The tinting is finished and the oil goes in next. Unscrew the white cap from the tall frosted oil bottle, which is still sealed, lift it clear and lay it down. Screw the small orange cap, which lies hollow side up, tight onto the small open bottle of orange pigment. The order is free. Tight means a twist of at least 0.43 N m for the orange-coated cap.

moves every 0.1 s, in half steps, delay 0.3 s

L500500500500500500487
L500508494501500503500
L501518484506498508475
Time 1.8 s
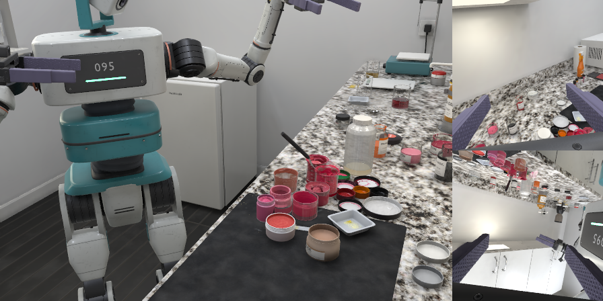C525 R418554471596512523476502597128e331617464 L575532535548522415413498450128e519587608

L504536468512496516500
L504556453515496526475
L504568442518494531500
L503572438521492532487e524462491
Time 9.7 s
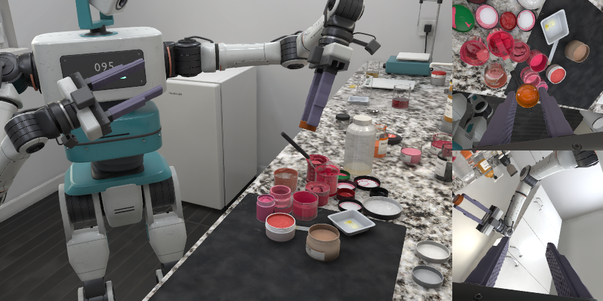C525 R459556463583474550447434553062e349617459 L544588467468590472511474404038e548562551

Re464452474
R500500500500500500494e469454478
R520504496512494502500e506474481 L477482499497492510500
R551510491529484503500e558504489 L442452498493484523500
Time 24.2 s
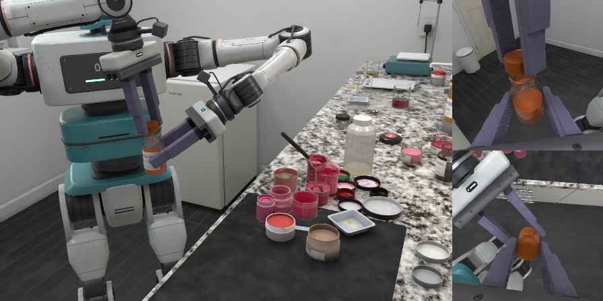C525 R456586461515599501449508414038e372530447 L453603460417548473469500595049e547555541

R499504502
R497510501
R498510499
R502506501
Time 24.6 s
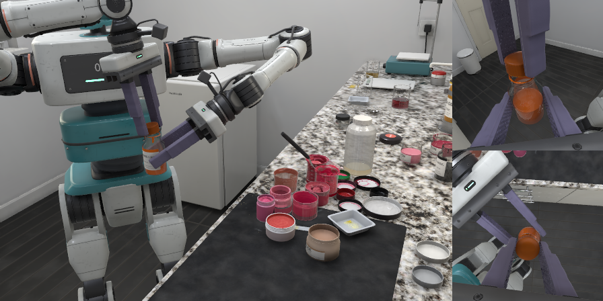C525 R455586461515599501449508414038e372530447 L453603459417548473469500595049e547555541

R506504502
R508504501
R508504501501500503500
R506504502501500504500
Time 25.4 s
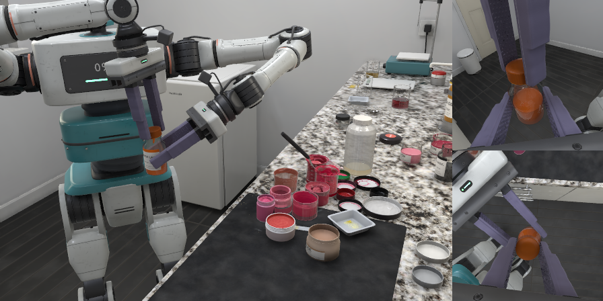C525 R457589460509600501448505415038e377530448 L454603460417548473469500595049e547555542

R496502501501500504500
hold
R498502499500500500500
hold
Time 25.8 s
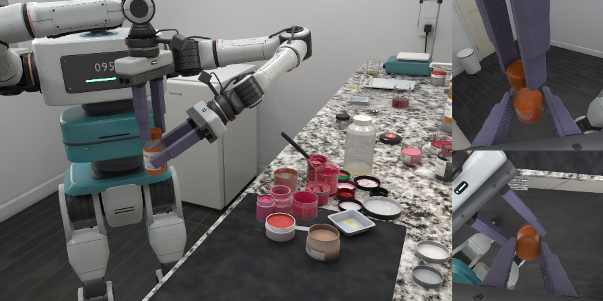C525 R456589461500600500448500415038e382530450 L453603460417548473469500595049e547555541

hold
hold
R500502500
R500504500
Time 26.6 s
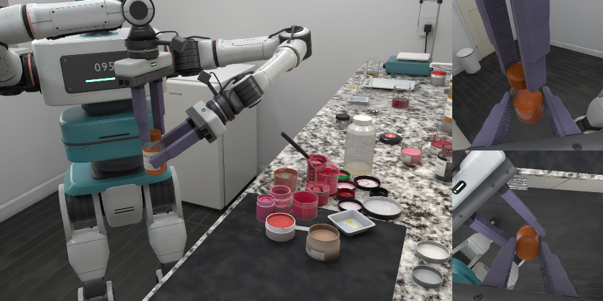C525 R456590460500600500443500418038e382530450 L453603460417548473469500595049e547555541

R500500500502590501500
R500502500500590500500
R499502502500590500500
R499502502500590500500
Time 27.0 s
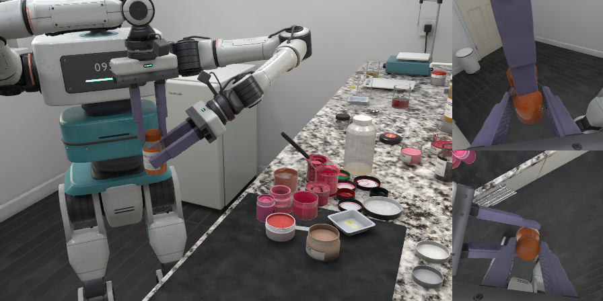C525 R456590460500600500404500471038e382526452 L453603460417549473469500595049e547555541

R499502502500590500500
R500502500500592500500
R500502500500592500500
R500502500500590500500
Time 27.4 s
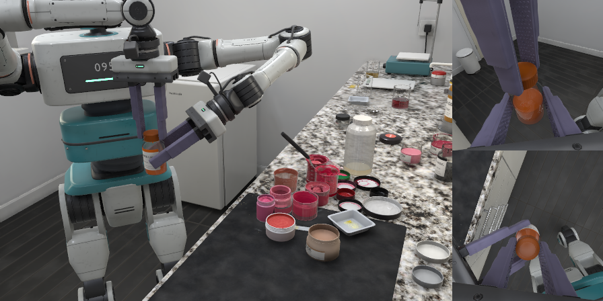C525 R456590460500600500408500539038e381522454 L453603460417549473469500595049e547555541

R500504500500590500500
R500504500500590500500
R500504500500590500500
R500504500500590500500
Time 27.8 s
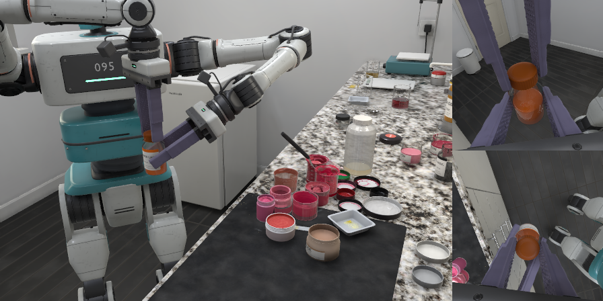C525 R456591460500600500455500589038e381518457 L453603460417549473469500595049e547555541

R499504502500590500500 L500498500
R501504503498590499500
R500504500498590499500
R500504500500590500500
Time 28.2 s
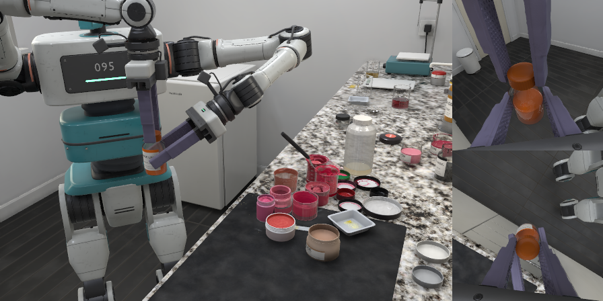C525 R456591460500600501523499597038e381514461 L453604460417549473469500595049e547555541

R500506500500590500500
R500504500499590502500
R499504502499590502500
R500504500499590502500
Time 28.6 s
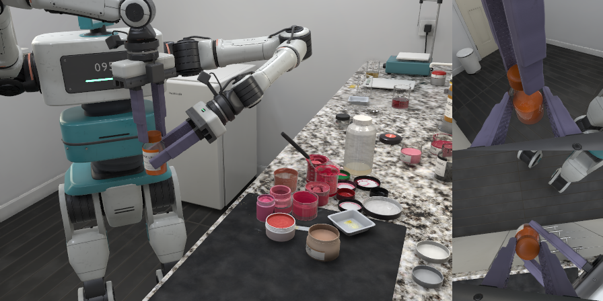C525 R456591460500600501580499560038e382510466 L453604459417549473469500595049e547555541

R500506500499590502500
R500506500499592502500
R499504502499584502500
R499504502499570502500
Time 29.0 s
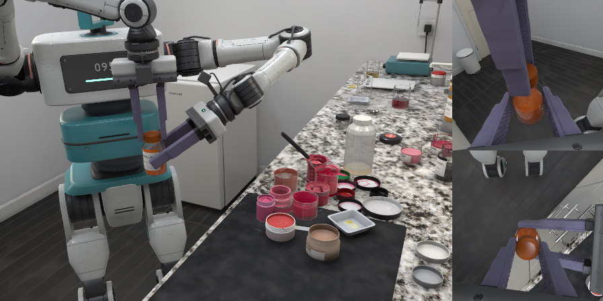C525 R456591460500600501600500495038e384506472 L453604459417548473469500595049e547555541

R500506500498550499500
hold
R500504500499510502500
hold
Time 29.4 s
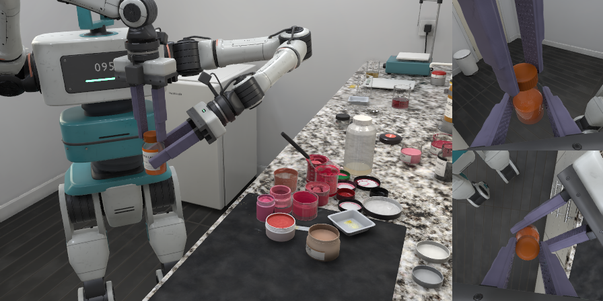C525 R456591461501600500585500447038e386503477 L453604460416548475472500596049e547555540

hold
R500506500500504500514
hold
hold
hold
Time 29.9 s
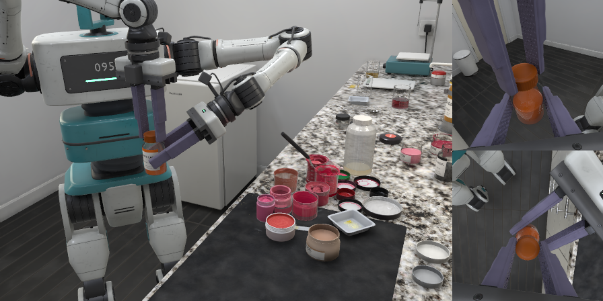C525 R456591461500600500584500445038e386503478 L453604460416548475472500596049e547555540

hold
hold
hold
hold
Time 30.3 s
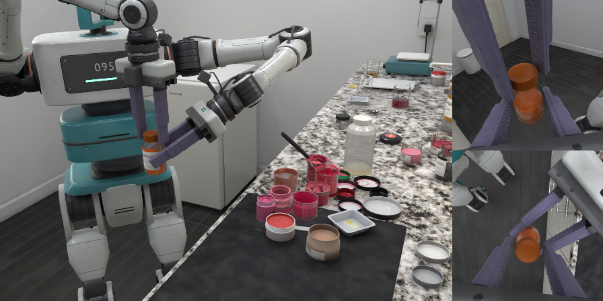C525 R456592461500600500583500444052e386503478 L453603459417548473469500595049e547555541

R500486500 L502500501
R498472499498502499507e486498491 L505502504500498500500
R492460498497508495500 L519508512500492500500
R485454495495514488513 L537514522500486500500
R482458496493522483500e437474507 L560522536500478500500
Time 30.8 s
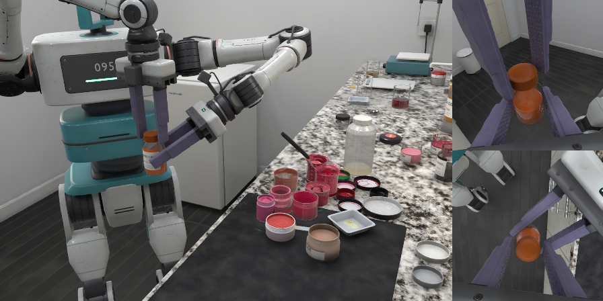C525 R456590461500600500583500444052e385502477 L454603460417548473469500595049e547555542

R482466496492528479506e426482495 L575528547500472500500
R487476496493534475500e425486493 L585526550500468500500
R490480497494536473500e435484507 L588522553501468498500
R494480500496536473500e445480527 L591516556501468498500
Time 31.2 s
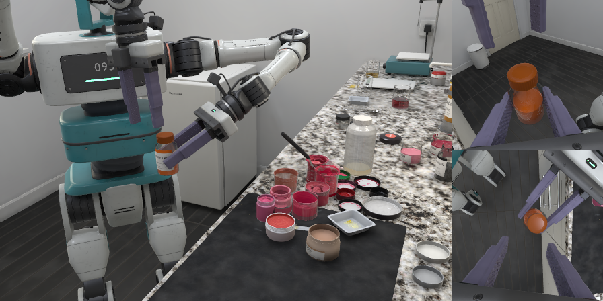C525 R453581460510599495574489433068e372498478 L464607466421548461456500590049e547562563

R493480502498538474500e454478540 L593512557502468501500
R493482502499534477500 L596510555502470501500
R494486500500526481500 L596508555500470500500e417534589
R496492501499514489500 L598504556501470498500e420524575
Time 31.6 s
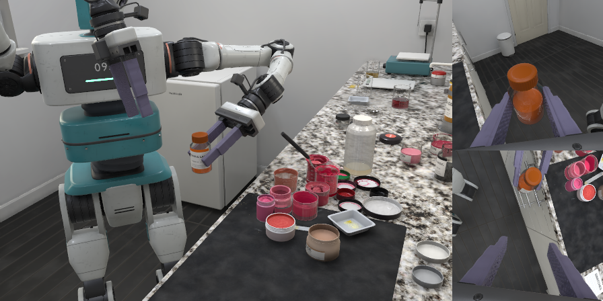C525 R451576459528595485548473417068e359493483 L484612478434548442435501576049e535575594

R497496501499506496500 L600500555503470499500e429514559
R500498500 L601500553502472501500e437514547
L601500551500472500500
R500500500500500500500 L604498550500470500500
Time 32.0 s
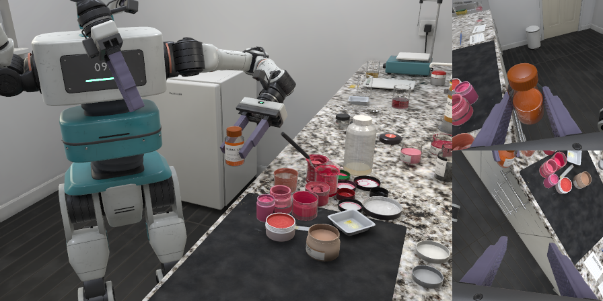C525 R450573460536591479530467411068e354491488 L505613490449548429419500558049e517580612

L604496548500470500500e467502519
L604496548500472500500e475506513
L605498546500470500500e483504507
L606498542500470500500e492500504
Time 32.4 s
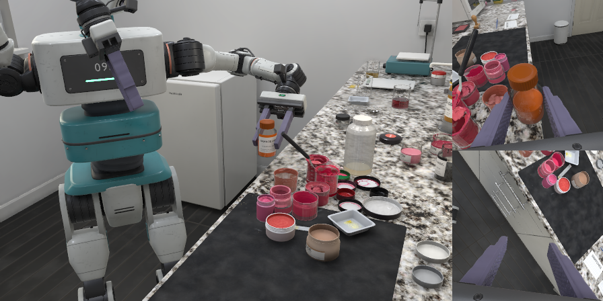C525 R450573460537591479529467410068e354491488 L528613502466548419408500538049e507582618

L609498539501470498500
L608500536501470498500
L609502532500470500500e513504492
L610504531500470500500
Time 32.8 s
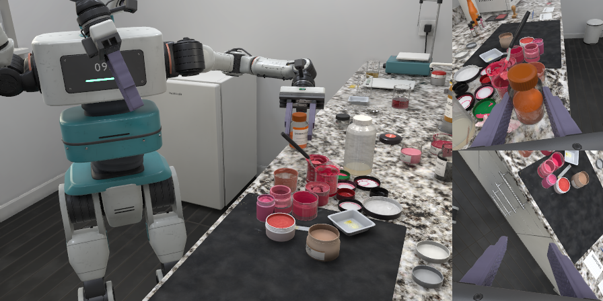C525 R450573460537591479529467410068e354491488 L552612512485548414401500517049e505582619

L611506527501470498500
L613510521501470498500
L613512515500470500500
L607518513500472500500e538500474
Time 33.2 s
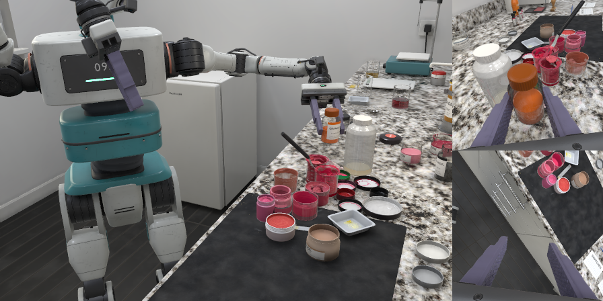C525 R450573460537591479530467410068e354491488 L576613519505548413400500494049e510582616

L593524511501476498500e534508473
L567536507501482498500
L539544502500488500500
L516542501
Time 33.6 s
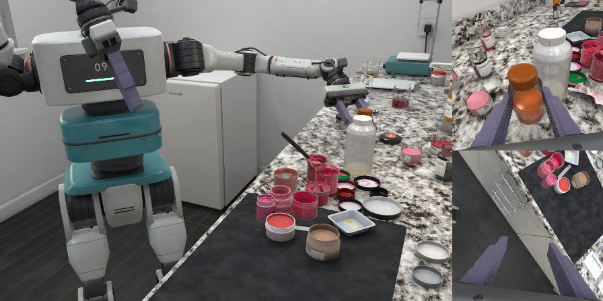C525 R450573460537591479530467410068e354491488 L600616523523548415404499474049e518582611

L504534499
L500522500
L498510499
L500504500
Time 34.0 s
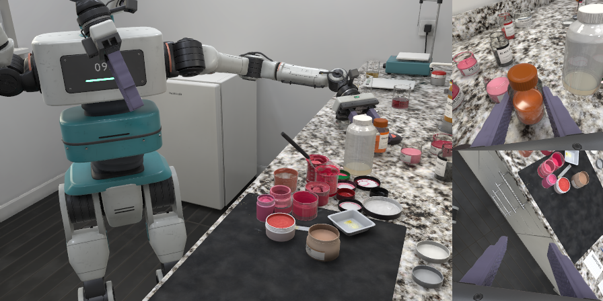C525 R450573460537591479530467410068e354491488 L608625523529548417406500467049e520585608

hold
hold
L500500500500500500523
hold
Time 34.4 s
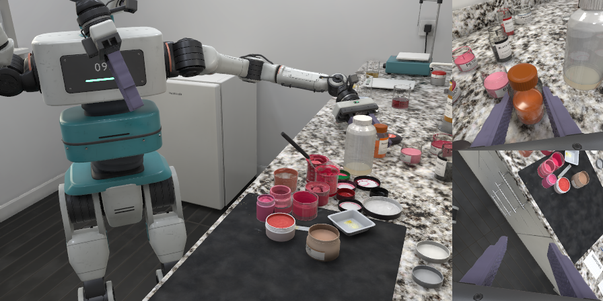C525 R450573460537591479530467410068e354491488 L608627523529548417406500467049e520586608

hold
hold
hold
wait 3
L496486505
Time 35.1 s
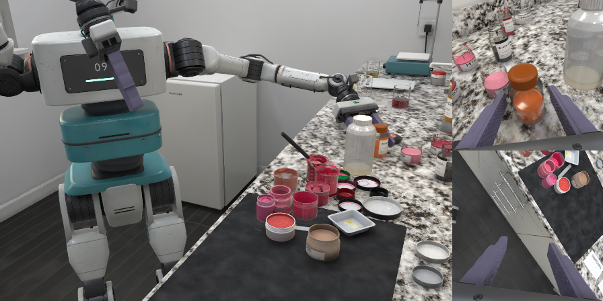C525 R450573460537591479530467410068e354491488 L608627523529548417406500467072e520586608

L494470511500500500505
L492446518
L489428522502502501528
L481422513504510499500e501470509
L475424500506520500508e511474497
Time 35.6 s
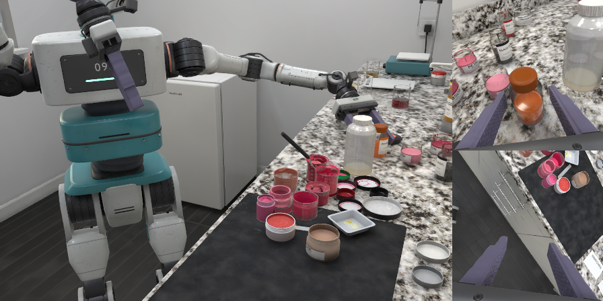C525 R450573460537591479530467410068e354491488 L608623525529548417406500467072e518582610

L461438477506530502500
L448456460508536502500
L441468454506538500500
L440476456504536501500
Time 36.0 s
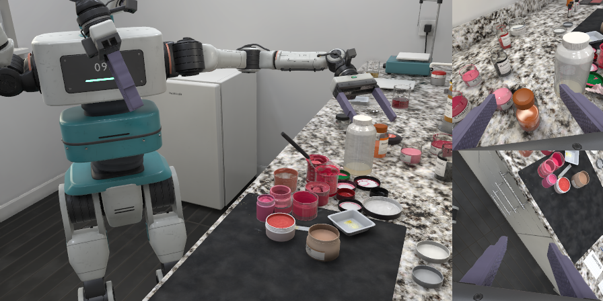C525 R450573460537591479530467410068e354491488 L603606527520551417403501477106e520576610

L453484468504526501500
L471490480502518501500
L486494491
hold
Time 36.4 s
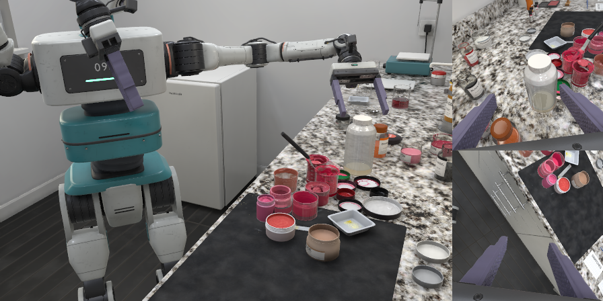C525 R450573460537591479530467410068e354491488 L590599517497555417400500504106e526572606

L500500500500500500500
hold
L501502498
L499512489
L496522478
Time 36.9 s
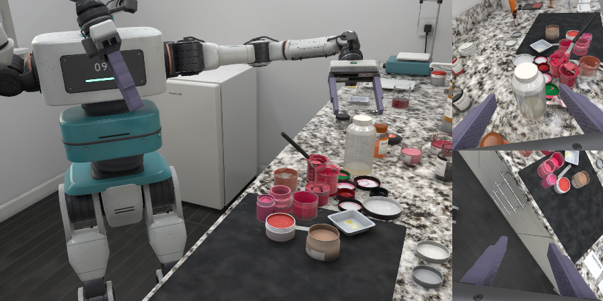C525 R450573460537591479530467410068e354491488 L587598515492556418400500510106e526572605

L494538460
L493552448e511512487
L495556444e514512481
L495550450e517506480
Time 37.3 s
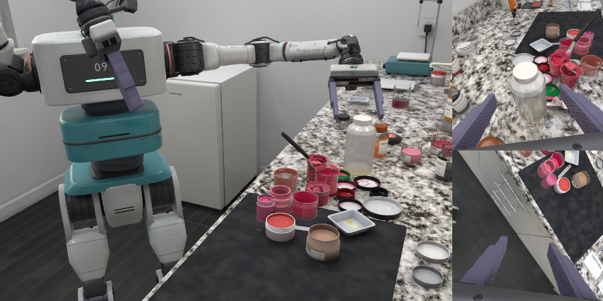C525 R450573460537591479530467410068e354491488 L586603510492556418400500510106e527572604

L496540461
L497532470
L498520479
L498512487
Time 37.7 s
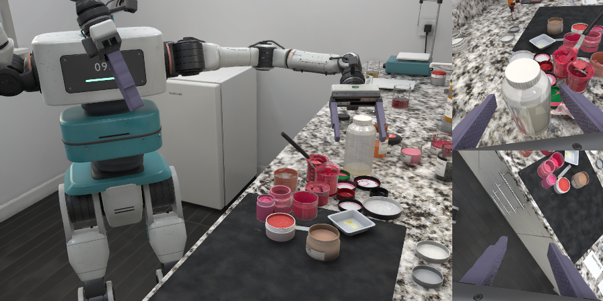C525 R450573460537591479530467410068e354491488 L585614499492556418400500510106e531574600

L500506494
hold
hold
L499500502500500500460
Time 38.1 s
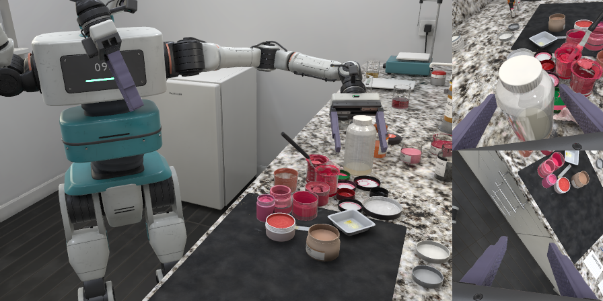C525 R450573460537591479530467410068e354491488 L585618496492556418400500510106e532574598

L499500502500500500460
L500500500500500500460
hold
L500500500500500500476
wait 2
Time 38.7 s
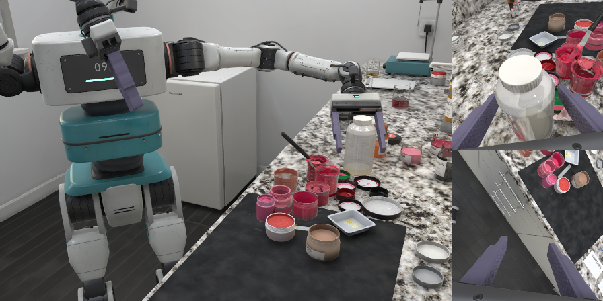C525 R450573460537591479530467410068e354491488 L585618496492556417400500510079e532574598

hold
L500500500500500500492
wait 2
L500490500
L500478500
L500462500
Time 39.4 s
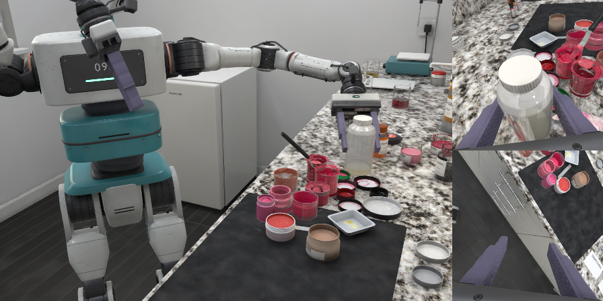C525 R450573460537591479530467410068e354491488 L585618496492556417400500510072e532574598

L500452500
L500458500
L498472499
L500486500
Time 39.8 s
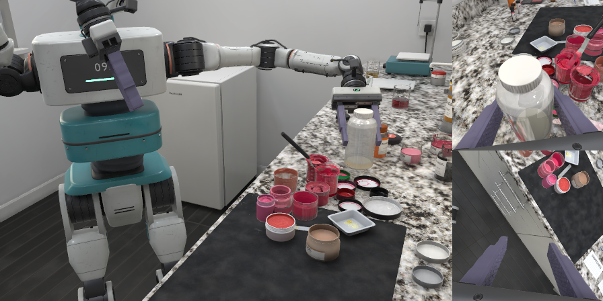C525 R450573460537591479530467410068e354491488 L585610496492556418400500510074e532572599

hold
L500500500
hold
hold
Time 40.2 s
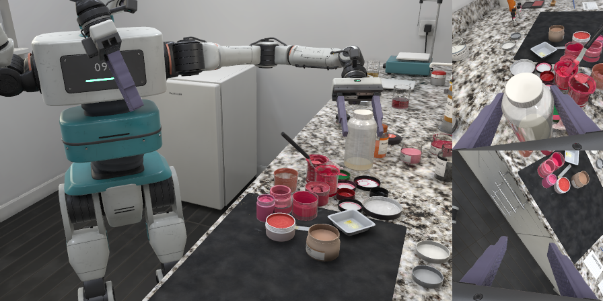C525 R450573460537591479530467410068e354491488 L585606496492556418400500510076e532571599

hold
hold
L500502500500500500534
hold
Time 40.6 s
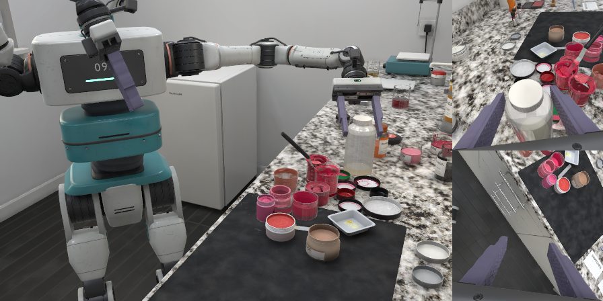C525 R450573460537591479530467410068e354491488 L585606496492556417400500510072e532571599

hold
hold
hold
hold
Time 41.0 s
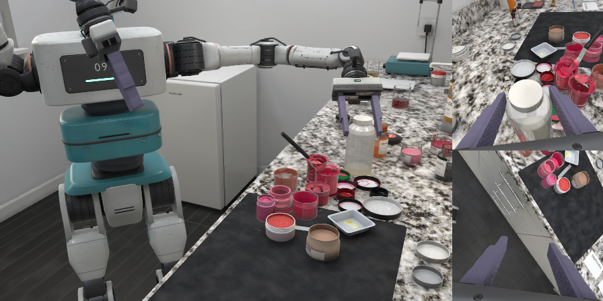C525 R450573460537591479530467410068e354491488 L585606496492556417400500510078e532571599

hold
hold
L500510500
L501524498
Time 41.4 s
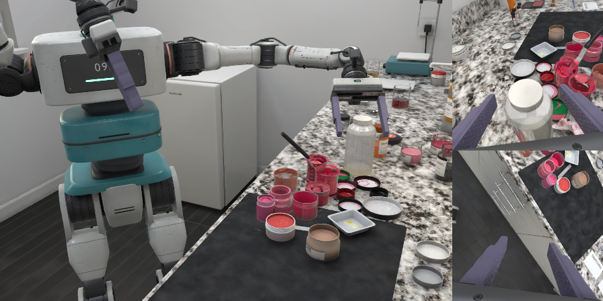C525 R450573460537591479530467410068e354491488 L585607496492556417400500510106e532571599

L501538498e501514496
L501544498
L502536501
L500524500
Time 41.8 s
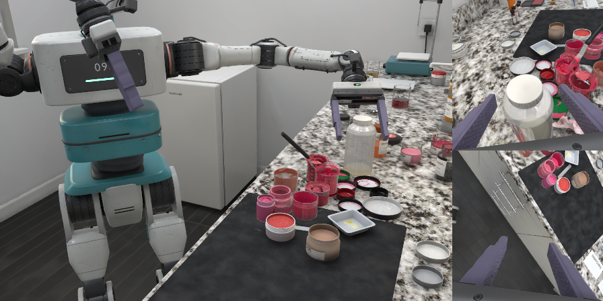C525 R450573460537591479530467410068e354491488 L585612496492556418400500510106e532573599

L499512497
L500504500
hold
L500500500500500500460
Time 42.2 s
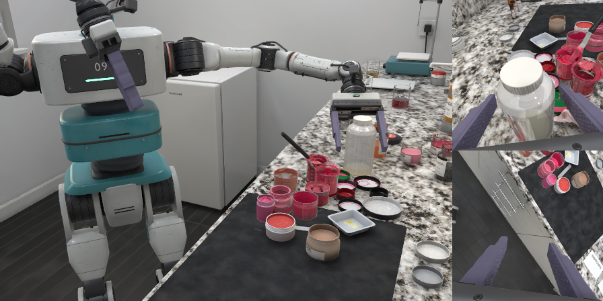C525 R450573460537591479530467410068e354491488 L585617495492556417400500510106e532574598

L500500500500500500460
L500500500500500500460
L500500500500500500474
hold
hold
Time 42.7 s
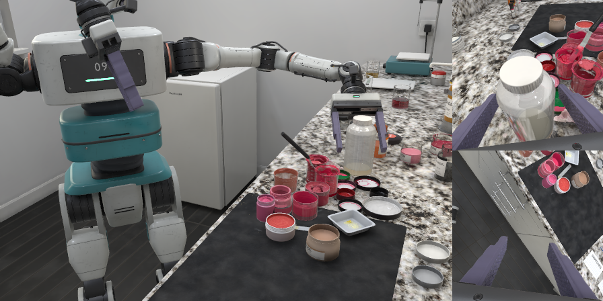C525 R450573460537591479530467410068e354491488 L585617495492556417400500510080e532574598

hold
L500500500500500500492
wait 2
L500490500
L500478500
L498462499
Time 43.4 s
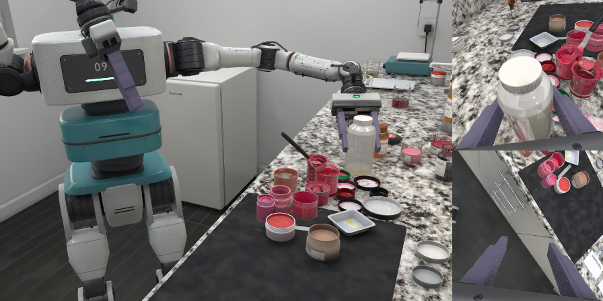C525 R450573460537591479530467410068e354491488 L585617495492556417400500510071e532574598

L498452499
L500458500
L500472500
L500486500
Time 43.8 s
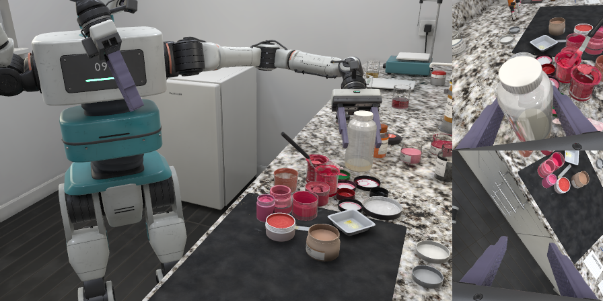C525 R450573460537591479530467410068e354491488 L585611495492556417400500510071e532572599

hold
L500498500
hold
L498498499500502500500
